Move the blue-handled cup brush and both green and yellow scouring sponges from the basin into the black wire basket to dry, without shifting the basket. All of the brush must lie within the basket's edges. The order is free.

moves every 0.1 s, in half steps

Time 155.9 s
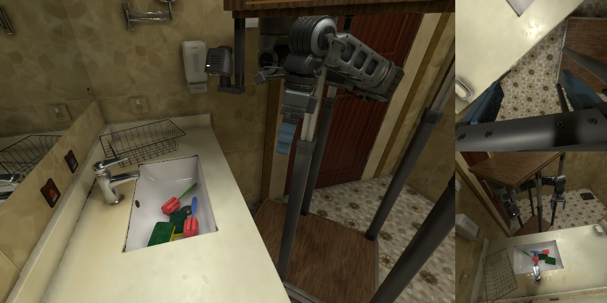C532 R531568362485599493528511595094e612544411

R502498501
R502494501
R502482501e500486500
R502468501e502470501
R502456501e500460500
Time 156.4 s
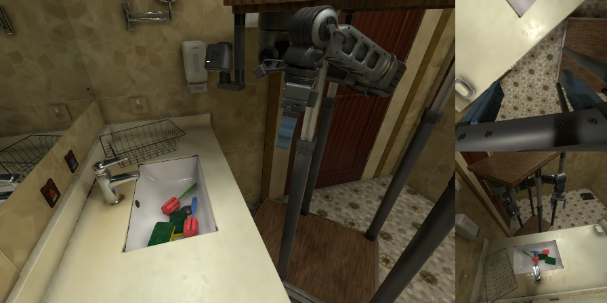C532 R531563362485599493528511595094e612541411

R503448502e500454500
R502444501e500450500
R503450499e500454500
R502456501e500458500
R502458501e502460501
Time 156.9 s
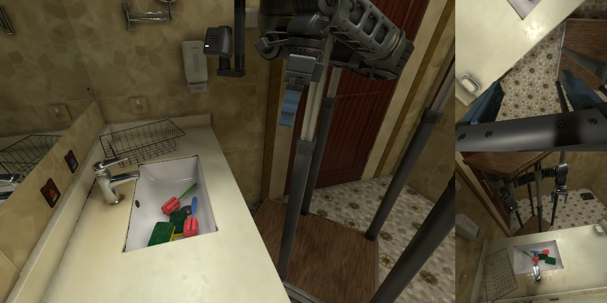C532 R531550362485599493528511595094e611528410

R502460501e502462501
R503460502e500464500
R503462502e500466500
R502464501e500468500
R502466501e500466500
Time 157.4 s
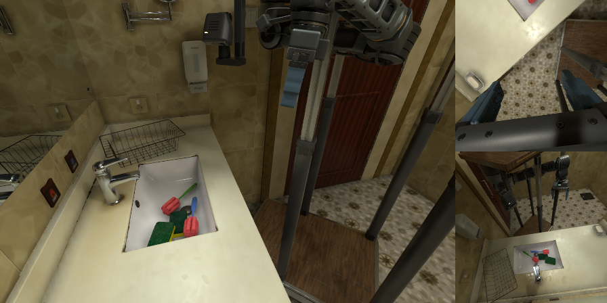C532 R531540362485599493528511595094e611518411

R502466501e500468500
R502470501e499472502
R502482501
hold
Re502496501
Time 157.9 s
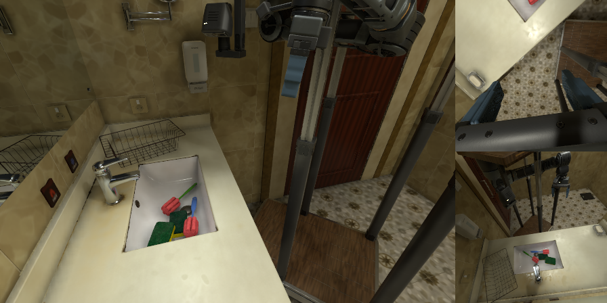C532 R531536362485599493528511595094e611512411

hold
hold
R506500499502500501466
R514514490507498507500
R522532476514496516500
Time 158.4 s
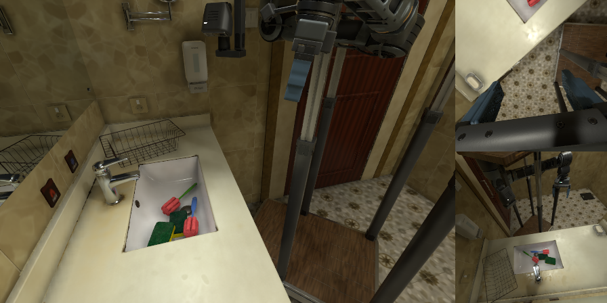C532 R533538360482598497527508596094e612513411

R529548461516492524500e500574512
R529560450515488528500e490596513
R527566444512484531500e486596515
R528566440504482531500e486592519
R529564438498480529500e484586523
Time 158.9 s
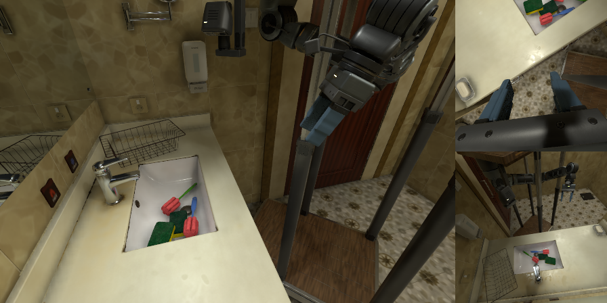C532 R540556345455589503512503599060e610537415

R529562438495478530500e483580524
R530562441492474528500e481574526
R534562441491472525500e480570528
R536562445491472523500e478568529
R540566447489470521500e476568532
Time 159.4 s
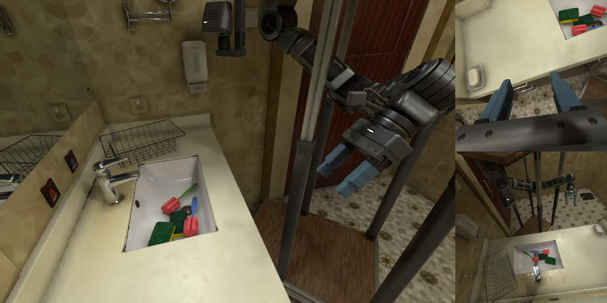C532 R548575329435575485486508599060e604557422

R541566453487468520500e476564535
R545568457487468518500e475562536
R546568463488468516500e472560537
R549570467488466516500e470558538
R551570475489466514500e468556541
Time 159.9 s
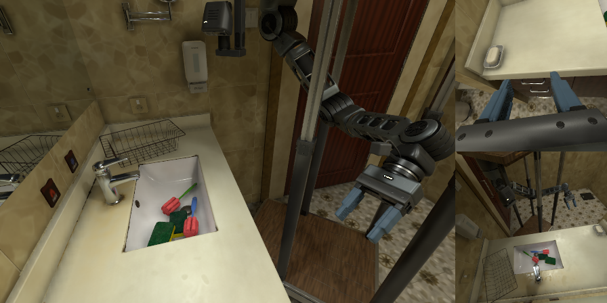C532 R561596318433560457455513588060e596574432

R553572483489466514500e459556540
R551574489490464513500e447558540
R551576497490464513500e438558539
R555576506490464513500e435554540
R554576515491464511500e436550543
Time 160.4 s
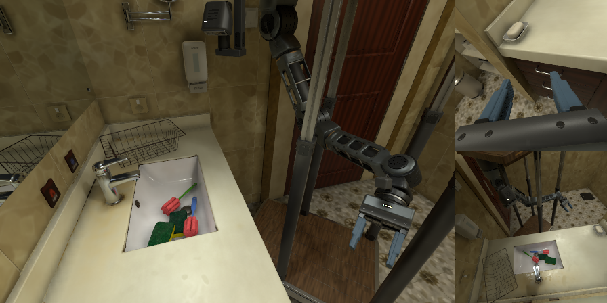C532 R575618318444547432427511568060e582589442

R552572523493464512500e438544544
R549570530493464512500e442538544
R547568538492464514500e443534547
R544564543492464514500e452532550
R541558551493464515500e464528558
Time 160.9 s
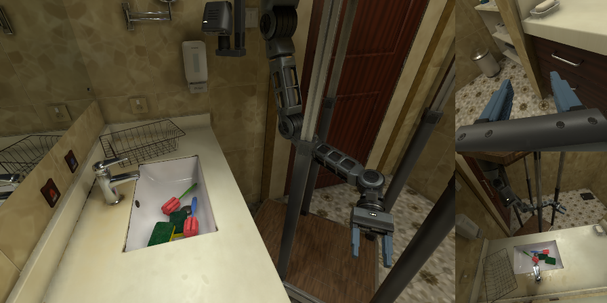C532 R587638328465537414408504539060e567599455

R540552557493466515500
R538548561493466515500
R537544565493466515500
R535542569493466515500
R536540574493464515500
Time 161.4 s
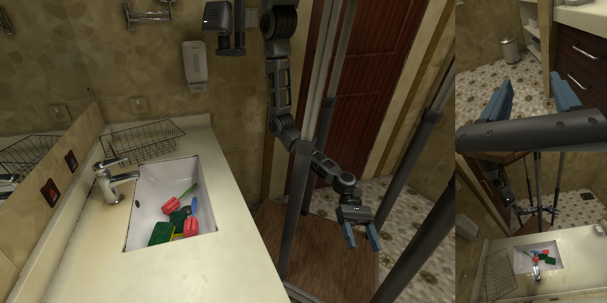C532 R597652346491528405401492507060e559605472

R536534579494464513500
R536534586496464514500
R532530588496466514500
R530528592497464512500
R530526596498464511500
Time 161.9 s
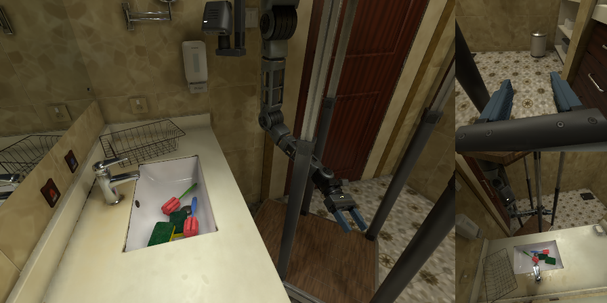C532 R607661371521526406406480473060e551607492

R527526601501464510500
R524524606504464509500
R517522609506464509500
R507520610509466508500
R499516608513468506500
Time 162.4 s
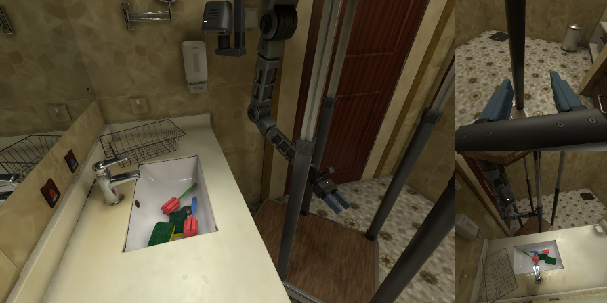C532 R611668401548535420422476443060e538604510

R492512594514474504500
R484510579517480503500
R468508574523484500500
R457506570529486499500e509476576
R456502555527492498500e528478569
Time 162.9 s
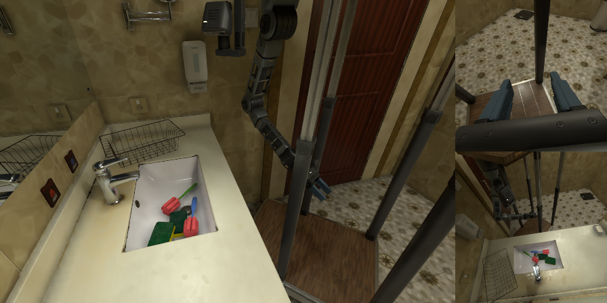C532 R603671423560550438433490427060e532598528

R462498538525498497500
R478498520515500498500
hold
hold
R501498498
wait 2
R502496497
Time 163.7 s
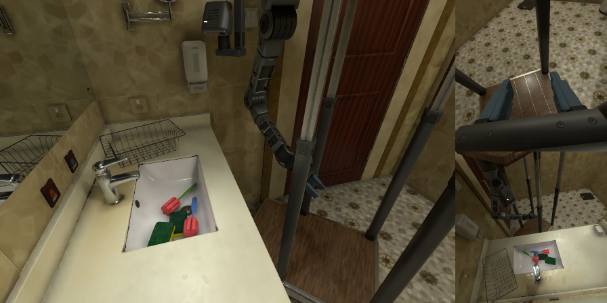C532 R599670427561555443433498426060e535596534

hold
hold
R503498499
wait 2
R485498509511500497500
R468498518522502495500
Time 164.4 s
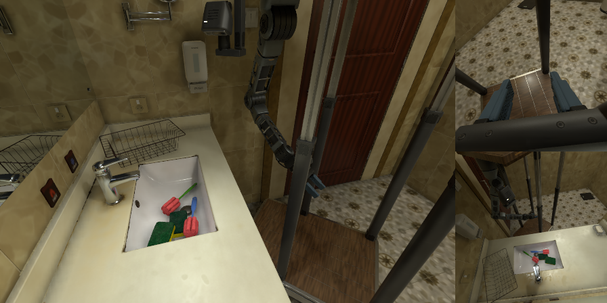C532 R598670427562556445433501426060e535596535

R456492522529504492500
R451482519531506488500e495490516
R448476515532508489500e490492513
R449470511533508488500e493496507
R444462503533510485500e496500502
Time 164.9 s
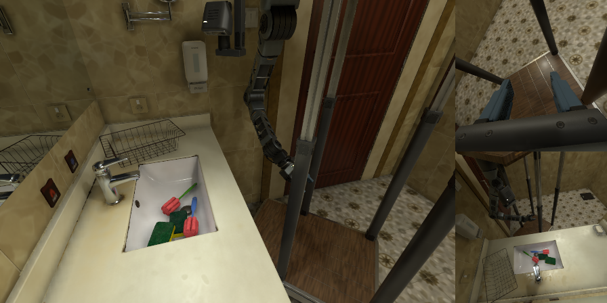C532 R584665432565563458430529435060e535594539

R442454495530510486500e496502495
R437444484527510486500e495506485
R430436476526510485500e496510476
R427436466519510488500e496516469
R425440461511508493500e496518465
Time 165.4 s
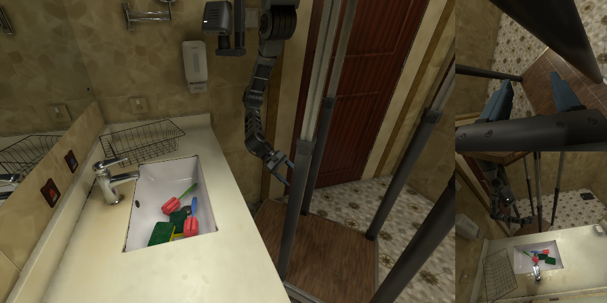C532 R565650428570563467430553452060e533596534

R424444455505508496500e499518460
R421446453501508498500e501518456
R421454453496508502500e502518454
R417458451492510505500e505518454
R412464453490512508500e506518452
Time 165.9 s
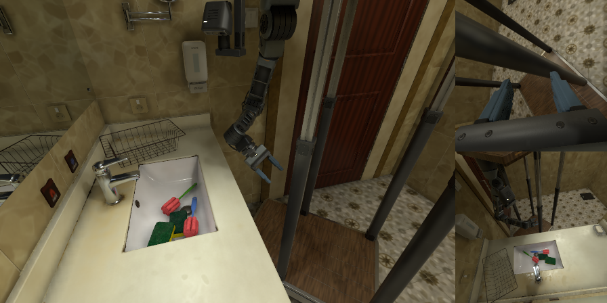C532 R542636415568562461426553458060e534601522

R410470456491512511500e506516452
R406474458490514513500e505514449
R402476461489516514500e509514447
R399482466489516517500e510514445
R397486469489518517500e511512444
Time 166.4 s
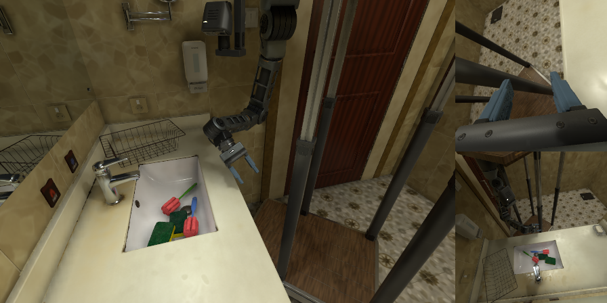C532 R514630405554565446416540464060e536605507

R395492475491520518500e513508440
R394496481493520519500e518508433
R391502487495520520500e521506421
R391510494496522518500
R392518499498524518500
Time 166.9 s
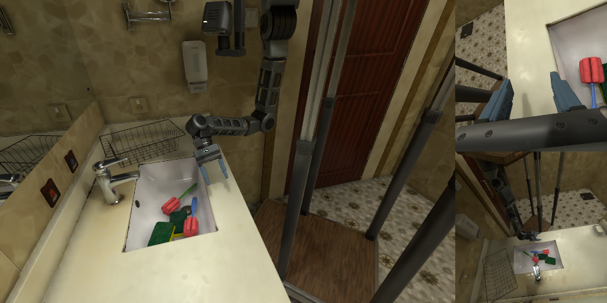C532 R484630401531568434405523479060e541607486

R394526505504522517500
R397538507508520514500
R408546504512516512500
R435546495512508507500
R465538485511498505500
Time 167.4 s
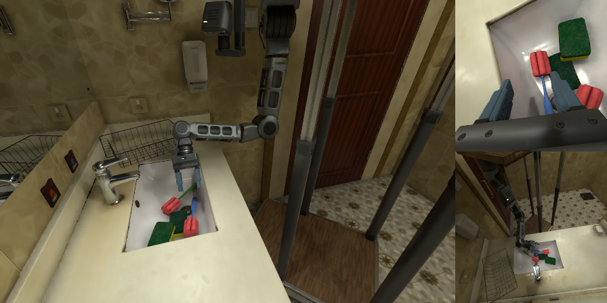C532 R459641401515575435401514494060e538602461

R484520488508496503500
R496504495
hold
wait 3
R502496501
R503496502
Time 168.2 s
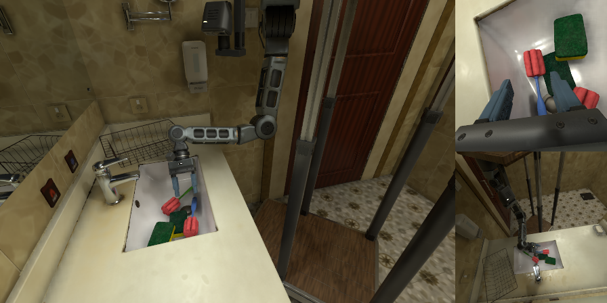C532 R457644400515577438401514493060e536601457

hold
R502496501
hold
hold
R504508498500500500462
R505520496
